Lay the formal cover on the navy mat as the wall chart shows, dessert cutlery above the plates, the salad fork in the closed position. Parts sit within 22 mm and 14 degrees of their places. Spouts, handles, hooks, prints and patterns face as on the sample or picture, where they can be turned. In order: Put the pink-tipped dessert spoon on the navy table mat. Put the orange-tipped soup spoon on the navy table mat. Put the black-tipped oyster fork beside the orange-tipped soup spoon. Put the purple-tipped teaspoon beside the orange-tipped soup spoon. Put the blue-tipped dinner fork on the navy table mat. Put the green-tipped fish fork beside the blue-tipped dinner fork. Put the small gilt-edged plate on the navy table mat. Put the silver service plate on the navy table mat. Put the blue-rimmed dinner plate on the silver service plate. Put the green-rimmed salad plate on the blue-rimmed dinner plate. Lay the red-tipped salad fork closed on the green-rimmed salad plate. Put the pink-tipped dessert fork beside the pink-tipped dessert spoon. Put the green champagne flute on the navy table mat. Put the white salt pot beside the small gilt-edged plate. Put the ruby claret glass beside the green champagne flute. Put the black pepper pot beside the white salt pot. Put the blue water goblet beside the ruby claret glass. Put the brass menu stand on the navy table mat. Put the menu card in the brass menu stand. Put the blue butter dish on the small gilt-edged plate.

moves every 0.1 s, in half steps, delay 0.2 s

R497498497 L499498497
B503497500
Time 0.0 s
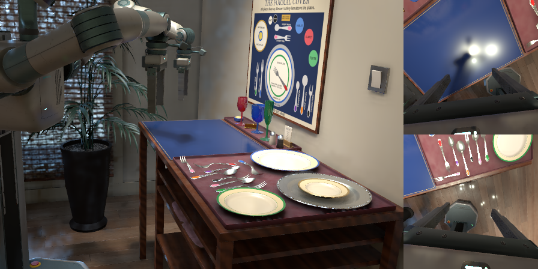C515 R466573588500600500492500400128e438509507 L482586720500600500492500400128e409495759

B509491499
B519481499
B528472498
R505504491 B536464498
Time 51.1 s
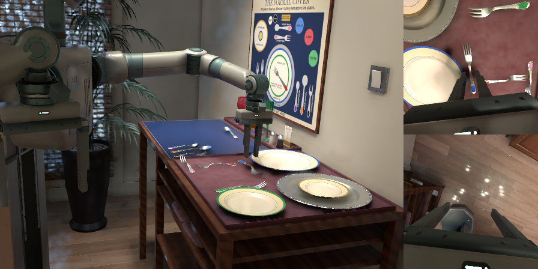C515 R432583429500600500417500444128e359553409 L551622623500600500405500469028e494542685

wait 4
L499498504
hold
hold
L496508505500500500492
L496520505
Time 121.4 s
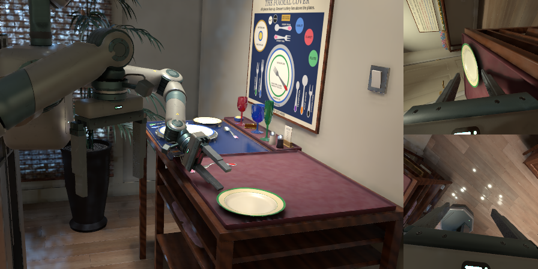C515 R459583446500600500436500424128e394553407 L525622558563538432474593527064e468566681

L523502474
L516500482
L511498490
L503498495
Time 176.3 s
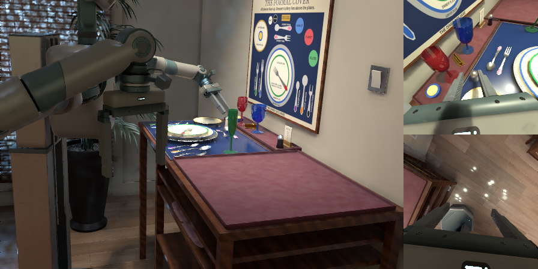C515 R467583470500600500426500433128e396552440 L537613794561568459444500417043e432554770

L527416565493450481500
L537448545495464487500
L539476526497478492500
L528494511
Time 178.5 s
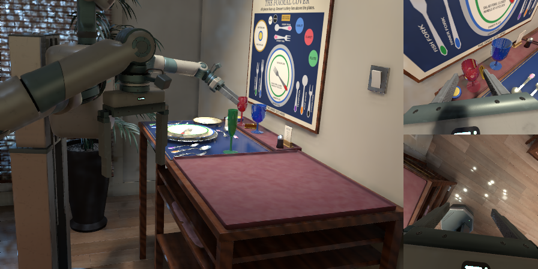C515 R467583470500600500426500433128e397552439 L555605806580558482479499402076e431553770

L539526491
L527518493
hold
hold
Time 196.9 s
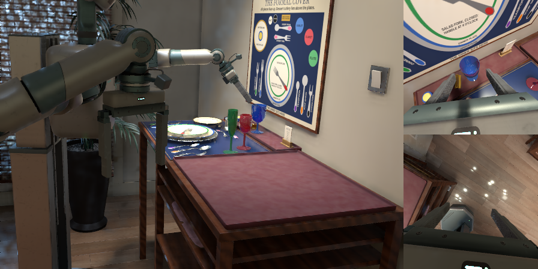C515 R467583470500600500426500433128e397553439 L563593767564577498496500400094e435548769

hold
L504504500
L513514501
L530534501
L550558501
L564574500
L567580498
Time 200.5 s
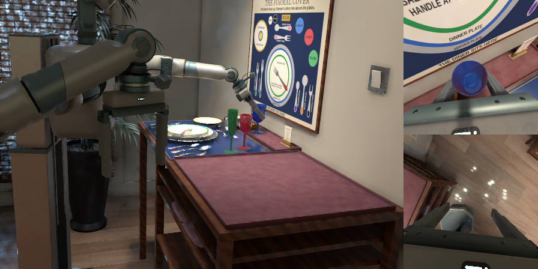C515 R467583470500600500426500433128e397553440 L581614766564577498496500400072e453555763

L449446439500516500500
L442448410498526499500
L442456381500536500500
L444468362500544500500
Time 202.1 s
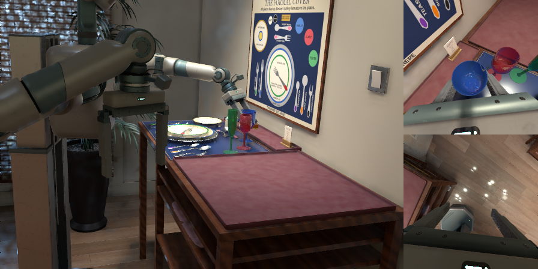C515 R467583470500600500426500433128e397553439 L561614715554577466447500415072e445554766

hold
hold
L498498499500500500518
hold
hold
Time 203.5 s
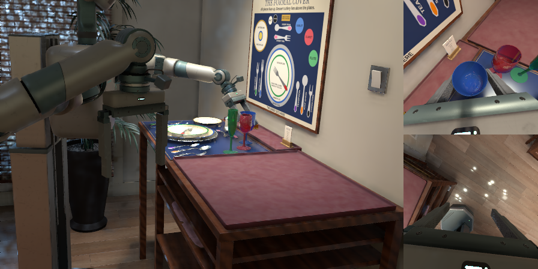C515 R467583470500600500426500433128e397553439 L561614715554577466447500415090e445554766

L462412525
L456398535
L455402546500498500500
L469428574501490503500
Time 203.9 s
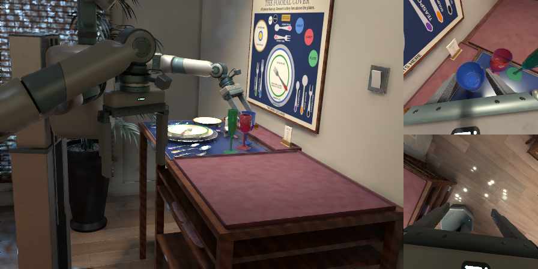C515 R467583470500600500426500433128e397553439 L556603719554577466447500415090e439551768

L482458606502478505500
L498494640503464508500
L510522663504450511500e487496505
L517544675505442513500e505496502
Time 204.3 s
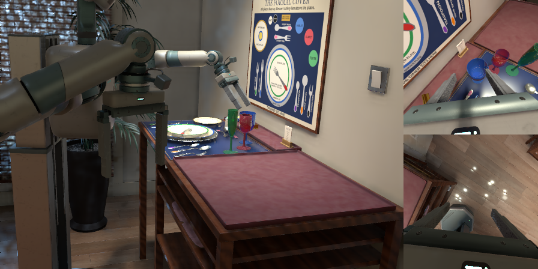C515 R467583470500600500426500433128e397553439 L553595733556578472455500410090e433549770

L522556679504438515500
L526564679504436515500
L527568673504438515500
L530572656503446512500
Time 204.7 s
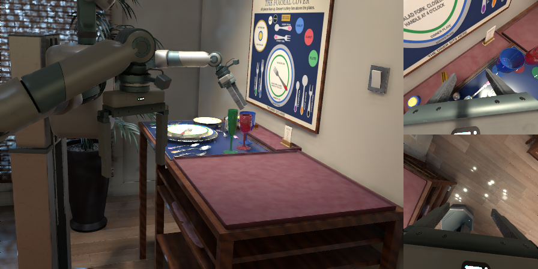C515 R467583470500600500426500433128e397553439 L556602761555583491486499401090e434549769

L529572634502458510500
L526562597502472505500
L522550563
L515530531502492501500
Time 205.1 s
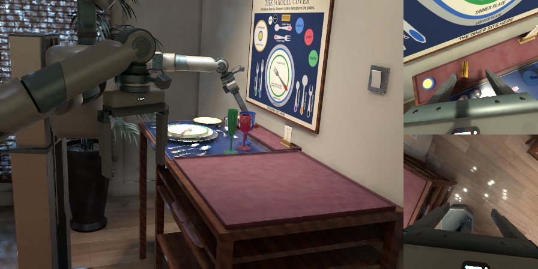C515 R467583470500600500426500433128e397553439 L561614783550586505511499401090e443552767

hold
L503504503
hold
hold
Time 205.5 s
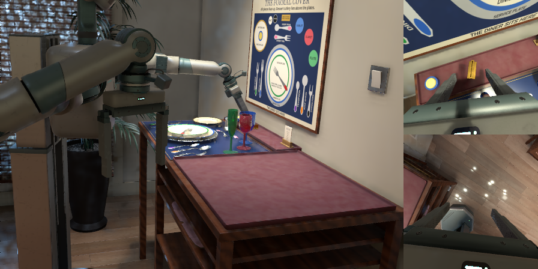C515 R467583470500600500426500433128e397553439 L563618787550587507514500401090e447553766

hold
L498492499500504500496
L500486500500508500500
L504494502500516500496
L508508501500524500500
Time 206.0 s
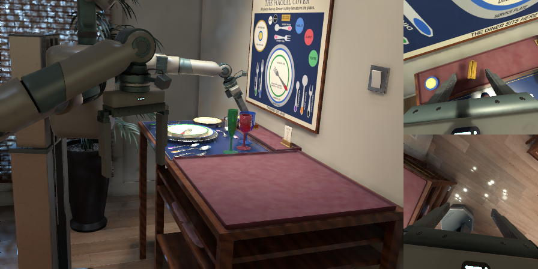C515 R467583470500600500426500433128e397553439 L563618787550587507513500401086e447553765

L513524501500532500496
L519534498501534498500e536514483
L523544497501528498496
L526548496
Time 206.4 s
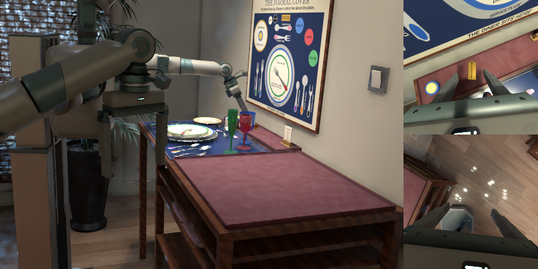C515 R467583470500600500426500433128e397553439 L565619788550587500500500400078e451555764

L526548496500508500496
L523540497
L519530498500500500496
L512522497
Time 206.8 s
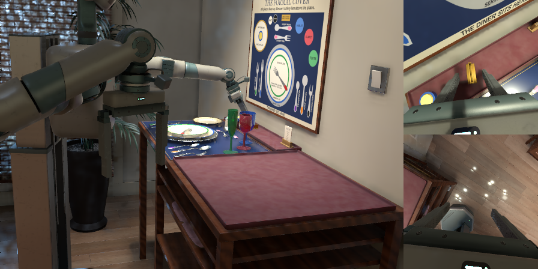C515 R467583470500600500426500433128e397553440 L569627787550587495490500400070e457558760

L507512499500500500496
hold
L500500500500500500496
hold
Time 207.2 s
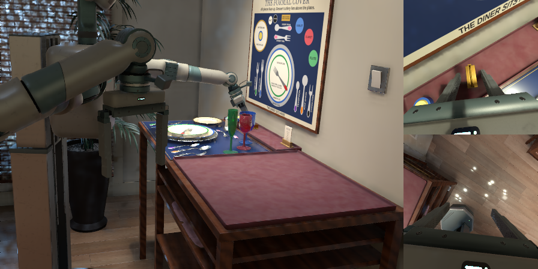C515 R467583470500600500426500433128e397553440 L571631787550587495490500401062e460560759

L497498501503500499496
hold
L496498498500500500496
hold
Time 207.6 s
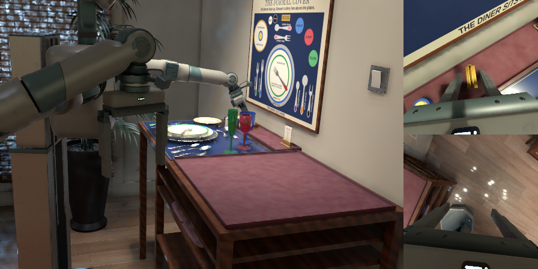C515 R467583470500600500426500433128e397553439 L572631787550587495490500401054e460560759

L498498499500500500496
hold
L498498499500500500496
hold
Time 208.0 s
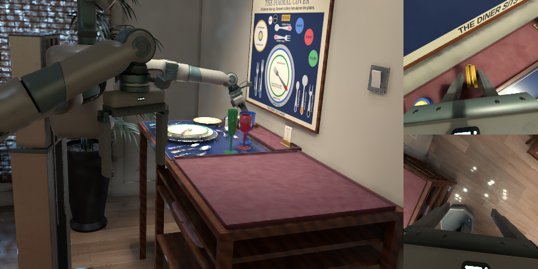C515 R467583470500600500426500433128e397553440 L572631787550587495490500401046e460560759

L498496499500500500496
hold
L498496499500500500462
hold
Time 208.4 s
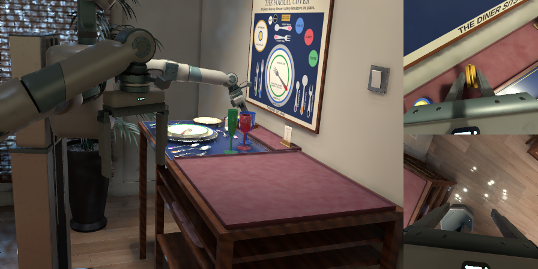C515 R467583470500600500426500433128e397553440 L572631787550587495490500401038e460560759

hold
hold
hold
L498498499
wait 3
L498488499
L498474499
L495450491500508500500
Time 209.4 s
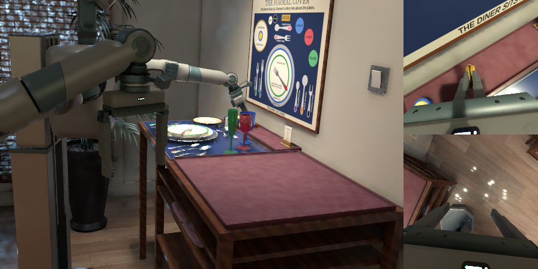C515 R467583470500600500426500433128e397553440 L572631787549587495490500401011e460560759

L490428478501518498500
L480418456501536498500
L470424436500554500500
L462436419498570499500
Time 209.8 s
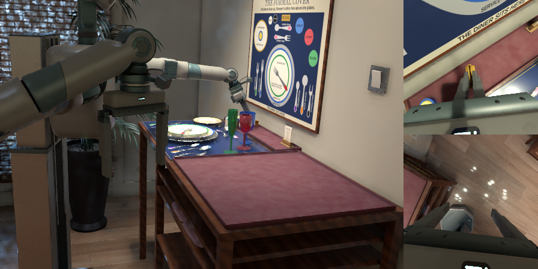C515 R467583470500600500426500433128e397553439 L571622784549587491482501402011e458557760

L459452407498578499500e498482504
L455468401498582499500e504488500
L452480397500582500500
L451500401500584500500
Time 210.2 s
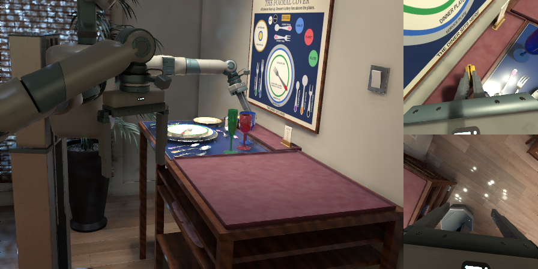C515 R467583470500600500426500433128e397553440 L566614773544587476451500413011e456555761

L451522405500584500500
L459546422498578499500
L466568440497568501500
L477572463497548501500
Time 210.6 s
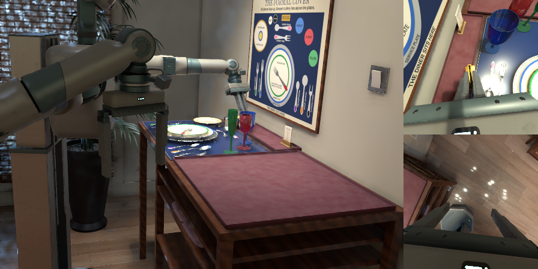C515 R467583470500600500426500433128e397553439 L558616756526587458414501448011e458556760

L486570478500530500500
L491558491
L495542496
L496526500500502500500
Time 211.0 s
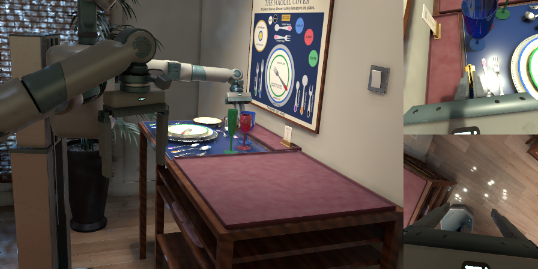C515 R467583470500600500426500433128e397553440 L555628751516587452405500468011e464561756

hold
hold
hold
hold
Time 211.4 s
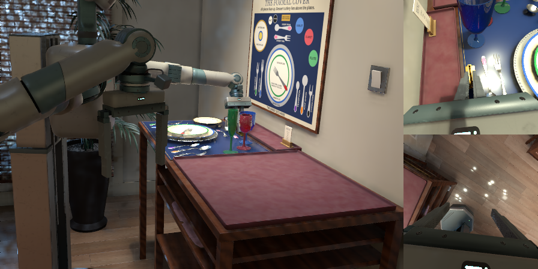C515 R467583470500600500426500433128e397553440 L555631751515587452405500469011e464563756

L498498499500500500519
hold
hold
hold
L498498499
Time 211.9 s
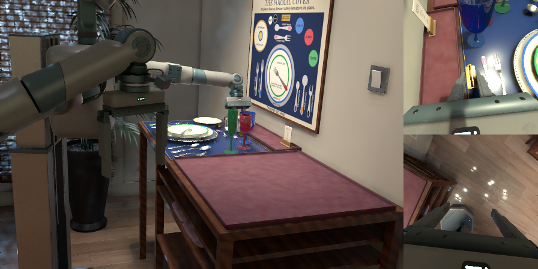C515 R467583470500600500426500433128e397553440 L555631751515587452405500469030e464563756

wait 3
L497494501
L496482505
L496462509
L499432513501494498500e495464511
L507410508502482501500
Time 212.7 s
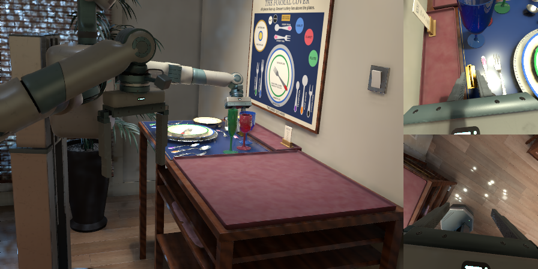C515 R467583470500600500426500433128e397553440 L555630752515587452405500469030e464562756

L522398490502464501500
L541402468502444501500
L555418446504430502500
L564432432504420502500
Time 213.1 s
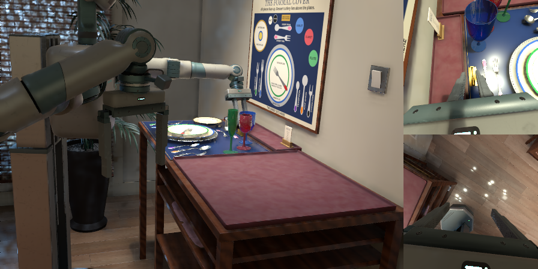C515 R467583470500600500426500433128e397553439 L557617752520587455409500458030e460555759

L568448423502416501500
L570458420502412501500
L571466416501412503500e537472482
L569472415501412503500
